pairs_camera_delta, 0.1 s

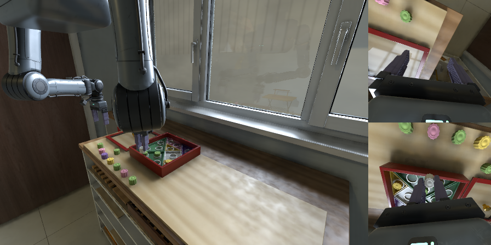R -188 110 745, -1 94 34, -92 -14 36, 24. L -497 -10 989, 0 94 35, -84 -19 51, 94. Base. Camera 1206, 1 -94 -35

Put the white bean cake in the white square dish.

R: position x=+49 y=-6 z=+15 rotation rx=+0.0 ry=+2.4 rz=+0.6 grip=-2 | L: position x=+0 y=+0 z=+0 | base forward=+0 left=+0 turn_left=+0.0
